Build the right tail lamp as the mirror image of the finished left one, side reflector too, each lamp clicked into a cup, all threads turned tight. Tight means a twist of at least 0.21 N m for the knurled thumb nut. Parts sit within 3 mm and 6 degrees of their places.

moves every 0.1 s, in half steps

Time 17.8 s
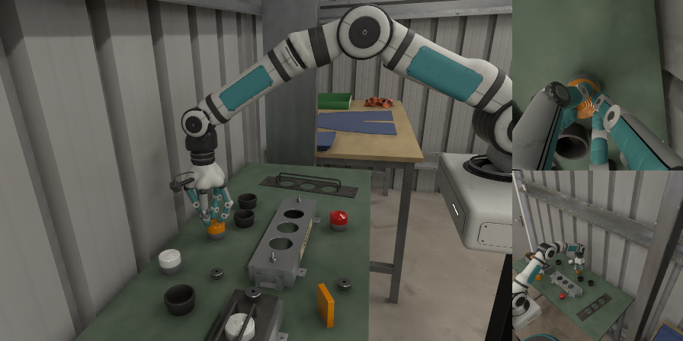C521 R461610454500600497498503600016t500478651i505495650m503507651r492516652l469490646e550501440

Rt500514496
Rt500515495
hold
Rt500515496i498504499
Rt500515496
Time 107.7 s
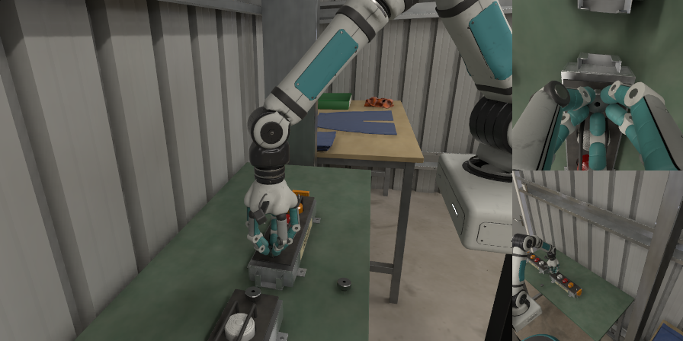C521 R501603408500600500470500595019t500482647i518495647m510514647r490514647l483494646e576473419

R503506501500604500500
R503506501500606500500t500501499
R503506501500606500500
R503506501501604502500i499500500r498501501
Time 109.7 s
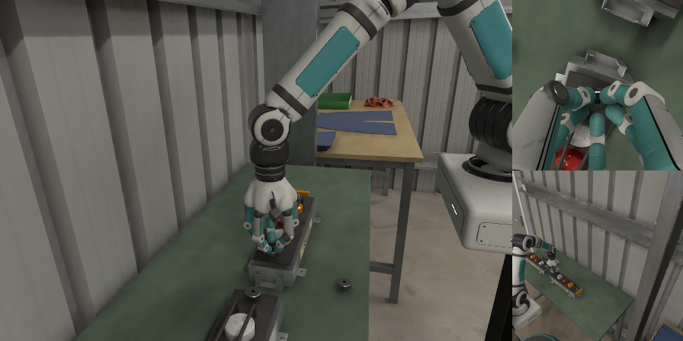C521 R501602408500600501438500578019t500482646i517495646m510514647r489514646l483494647e577472419

R502498503500396500500
R504498502499396498500
R503498501499398498500
R503498501500398500500
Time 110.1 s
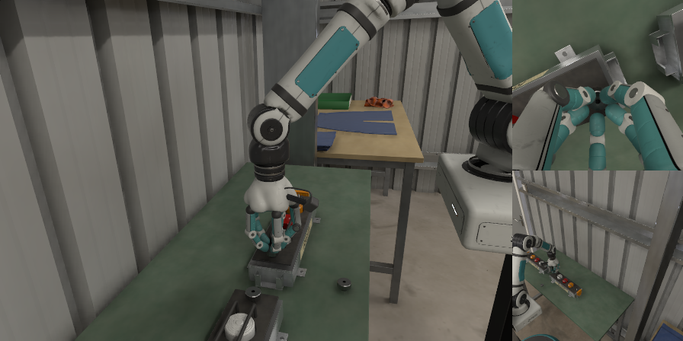C521 R501602408500600500400500502019t500482646i517495646m510514647r489514646l483494647e577473419

R503498501500398500500
R503498501500398500500
R501500502500398500500
R501500502500398500500
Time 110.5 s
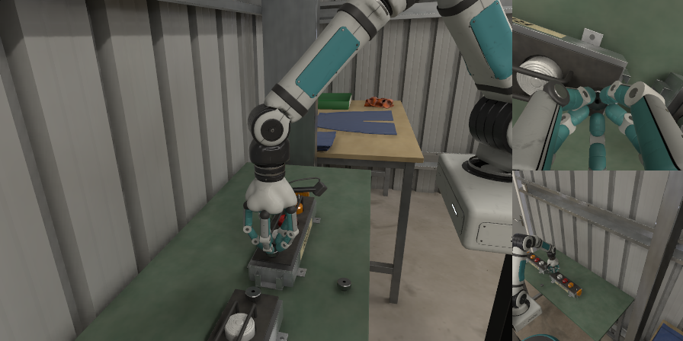C521 R501602408500600501427501432019t500482646i517495646m510514647r489514646l483494647e577472419

R503498501500398500500
R503498501500396500500
R503498501499396498500
R503498501499398498500
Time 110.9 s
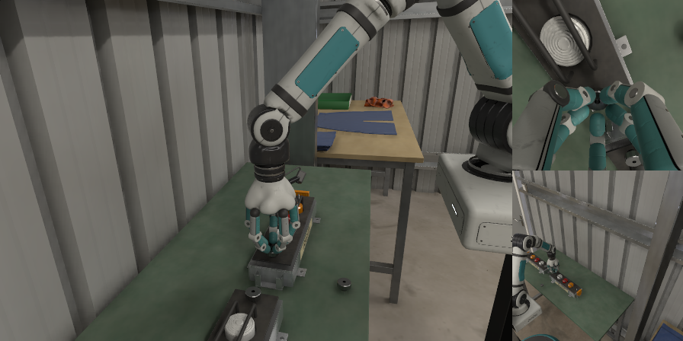C521 R501602408501600500486501401019t500482646i517495646m510514647r489514646l483494647e577473419

R501498502498398501500
R503498501498398501500
R504498502500398500500
R503498501500398500500
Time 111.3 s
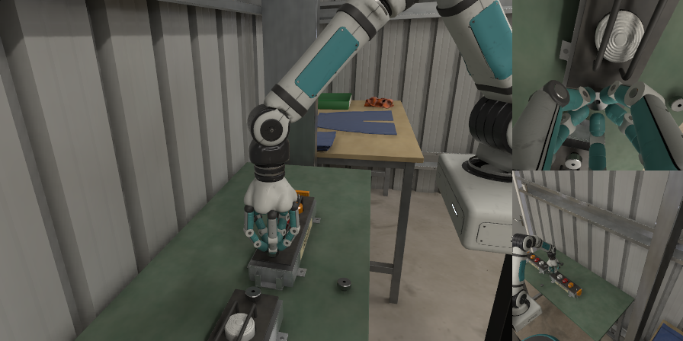C521 R501602408501600500567500426019t500482646i517495646m510514647r489514646l483494647e577473419

R503498501500398500500
R503500501500398500500
R503500501500410500500
R501498502498448501500
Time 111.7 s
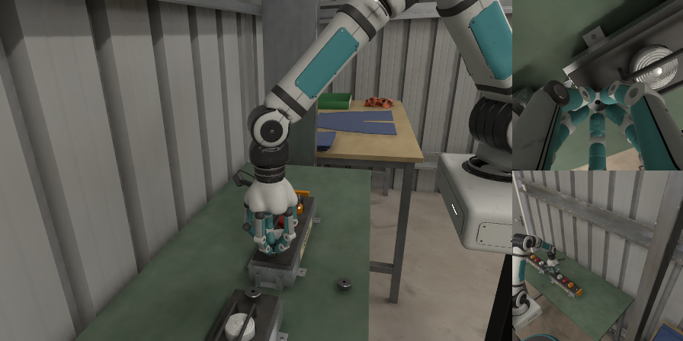C521 R501603408501600501599499485019t500482646i517495646m510514647r489514646l483494647e577473419

hold
hold
hold
R503506501
R503512501500506500500
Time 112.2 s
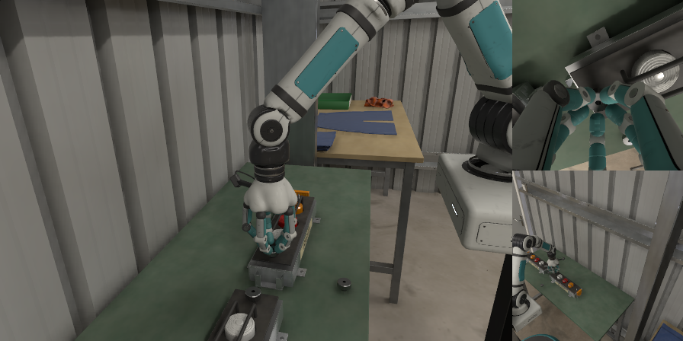C521 R501603408500600500599500487019t500482646i517495646m510514647r489514646l483494647e577473419

R503508501500542500500
R503506501500582500500
R503506501500600500500m500501500
R503506501500604500500r500500501
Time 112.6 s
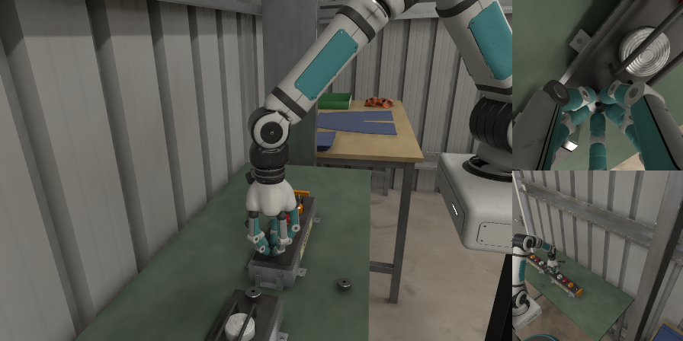C521 R501604408500600500581500441018t500482646i517494646m510513646r490514646l483494647e576473419

R503506501500604500500m500502501
R503504501500604500500i500501501
R504504502502604499500
R504506502502606499500r499500501
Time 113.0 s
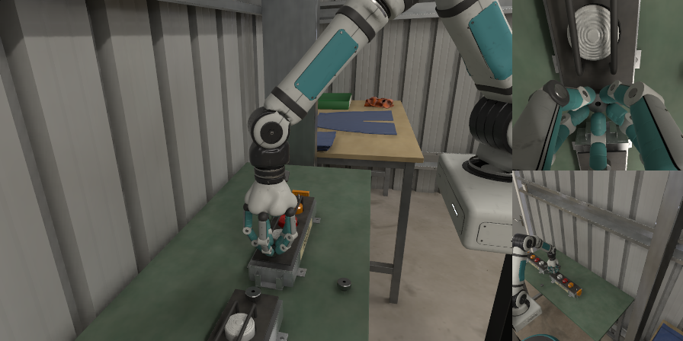C521 R501604408500600500517500401019t500482646i517494647m511514647r491514647l483494647e576473419

R503506501500606500500
R504506502500604500500t500501501r498500501
R504506502500604500500
R503506501500604500500i499502499
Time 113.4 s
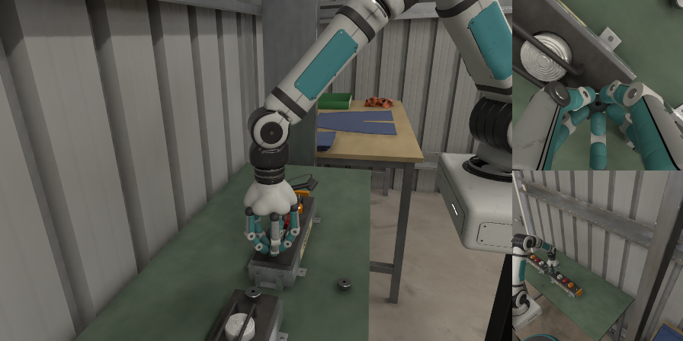C521 R501604408500600500443500418019t500483647i517494647m511515647r491514647l483494647e576473419

R503506501500604500500m499500500
R503506501500604500500r497501501
R503506501500604500500t500500499
R503506501500604500500i500502500
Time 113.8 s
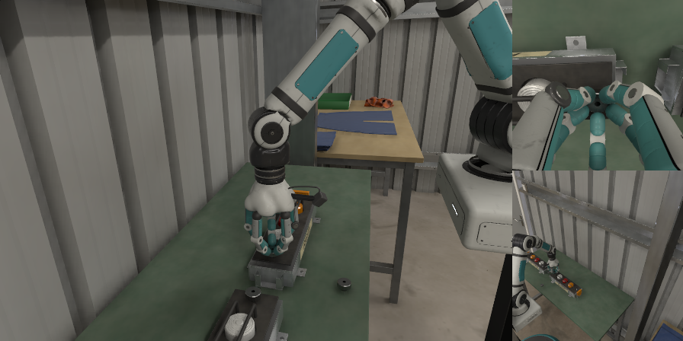C521 R501604408500600500402500481019t500482647i516494647m510515647r490514647l483494647e576473419

R503506501500604500500
R503506501500604500500l501500500
R503504501500604500500
R504504502500604500500t500501500m501499500
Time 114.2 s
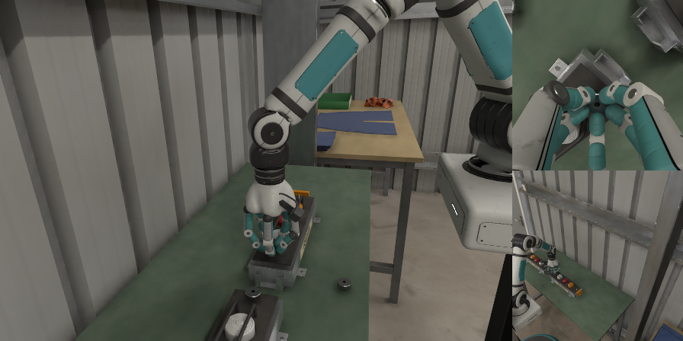C521 R501604408500600501417500555019t500482647i516494646m509515647r489514647l483494647e576473418

R504506502500604500500l501501500
R503506501500606500500i501502500
R503506501500606500500
R504506502500604500500m501499499r499501500l502500499
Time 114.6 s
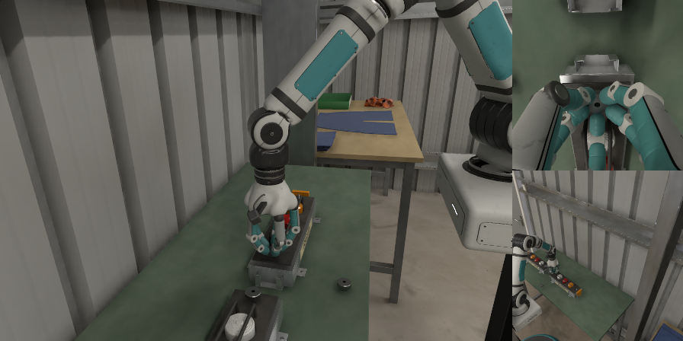C521 R501604408500600501480500598019t500483647i516495646m510515647r489514647l483495647e576473418

R504506502500604500500
R503506501500604500500
R503504501501604502500
R504504502501604502500r499500501
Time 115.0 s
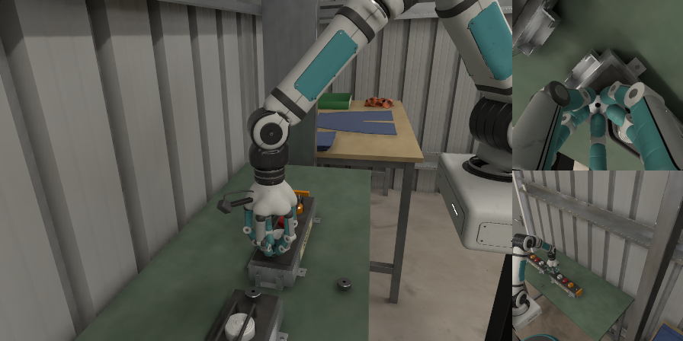C521 R501604408500600501554499584020t500483647i517495646m511515646r490515646l483495647e576473418

R504504502500604500500i501501500
R504502502500594500500m500498500r499499501l501499499
R504494502500558500500
R503486501500512500500i500500501
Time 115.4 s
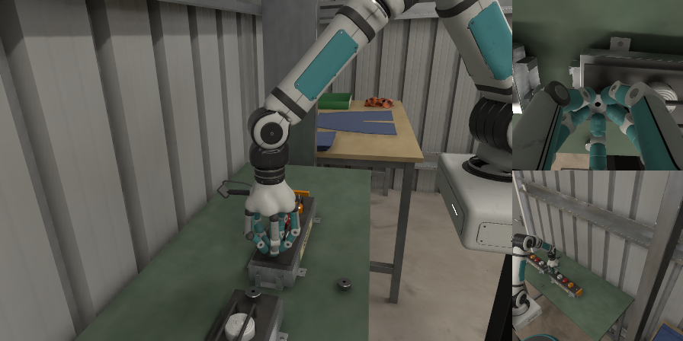C521 R501603408500600500593499537019t500483647i517496646m511514646r489515647l484495646e576473419

R503488501500456500500i499499500m499500500
R503494501500416500500t500499500r501500500l499500501
R503498501498400501500
R501498502498398501500m500501500
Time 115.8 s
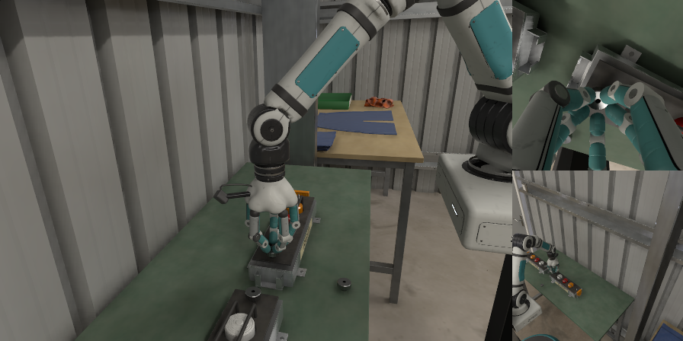C521 R501602408500600500563500578019t500482647i517495647m510514646r489515647l483494646e577472419

R502498503500398500500
R503498501500398500500
R503498501500398500500
R503498501500398500500
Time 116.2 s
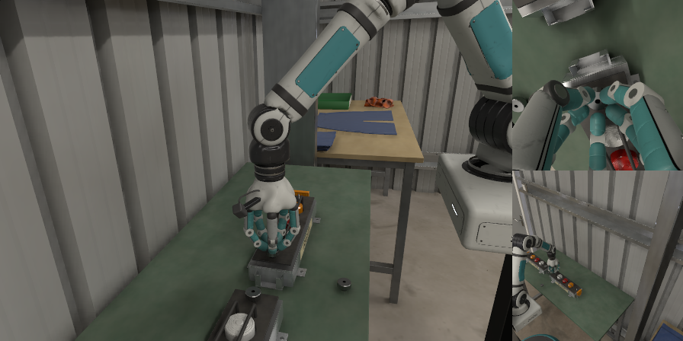C521 R501602408500600500491500600020t500482647i517495647m510514646r490515647l483494647e577472419

R503500501500398500500
R503500501500396500500
R502498503499396498500
R502498503499398498500
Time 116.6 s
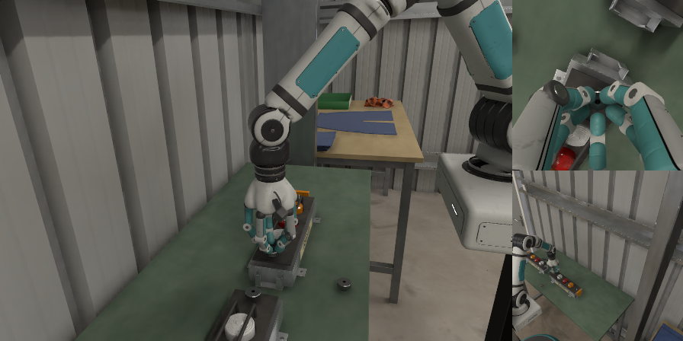C521 R501602408500600500423500564020t500482647i517495647m510514646r490515647l483494647e577473419

R503498501500398500500
R503498501500398500500
R503498501500398500500
R501500502498398501500
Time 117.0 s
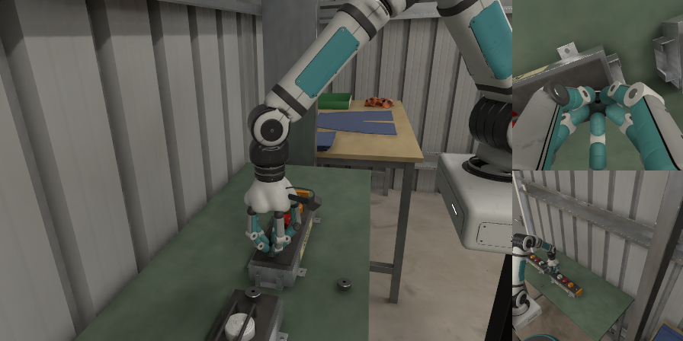C521 R501602408500600501400500502020t500482647i517495647m510514646r490515647l483494647e577473419

R503498501498398501500
R503498501500398500500
R503498501500396500500
R503500501500396500500
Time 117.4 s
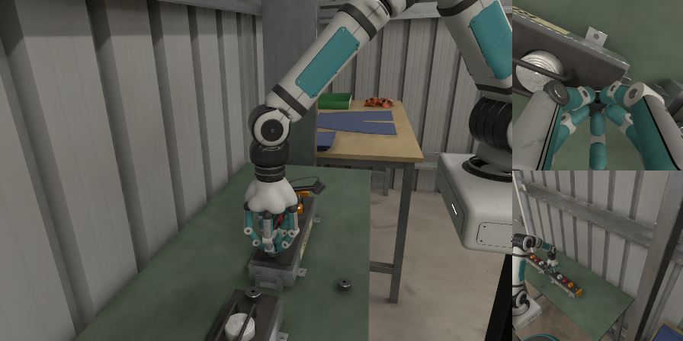C521 R501602408500600500434500425020t500482647i517495647m510514646r490515647l483494647e577473419

R503498501500398500500
R503498501500398500500
R501498502500398500500
R501498502500398500500
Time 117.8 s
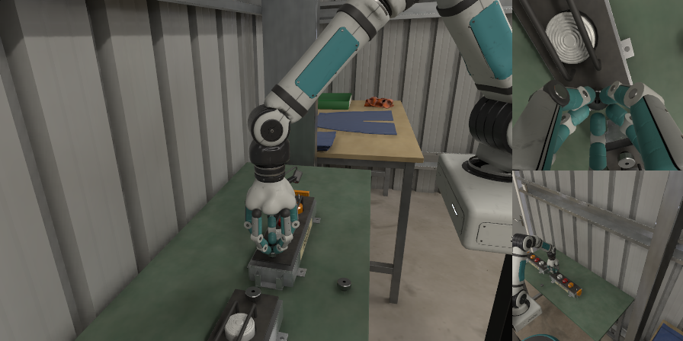C521 R501603408500600500505500400020t500482647i517495647m510514646r490515647l483494647e577473419

R503498501500398500500
R503498501500398500500
R503498501500398500500
R504498502500398500500
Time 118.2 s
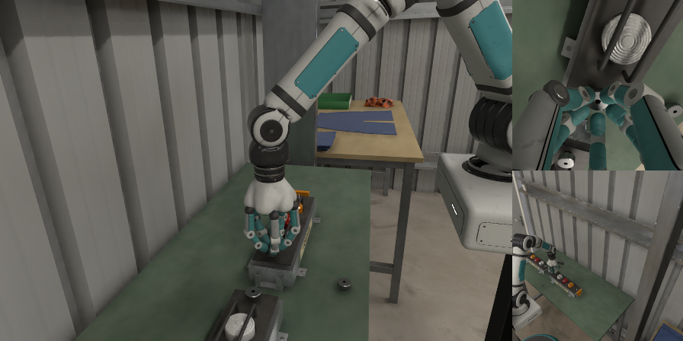C521 R501603408501600500573500432020t500482647i517495647m510514646r490515647l483494647e577473419

R504500502498396501500
R501498502498410501500
R501498502500450500500
R503498501500484500500
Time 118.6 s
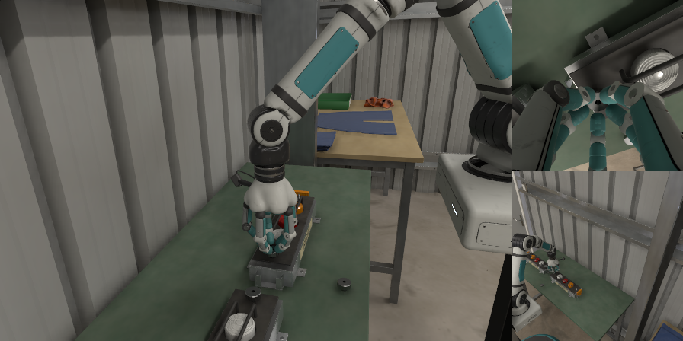C521 R501603408500600500599500486020t500482647i517495647m510514646r490515647l483494647e577473419

hold
hold
R503506501
R503512501500508500500
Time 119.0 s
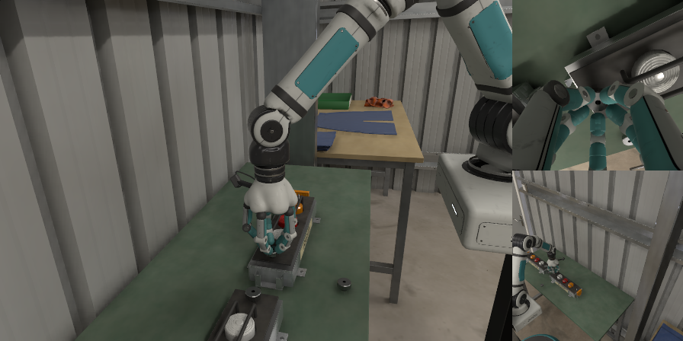C521 R501603408500600500599500487020t500482647i517495647m510514646r490515647l483494647e577473419

R503508501500542500500
R503504501500582500500
R503506501500600500500m500500501r500499499
R503506501500604500500t500501500
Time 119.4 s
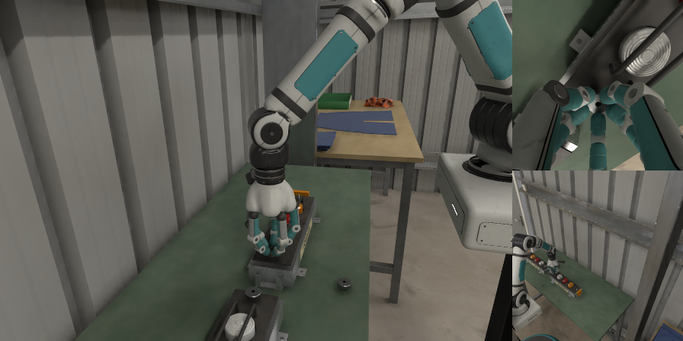C521 R501604408500600500581500441019t500482647i516494646m511514646r490515647l483495647e576473419

R504504502500604500500
R504504502500604500500m499501501r499499500
R503506501500604500500
R503506501500604500500i501500501
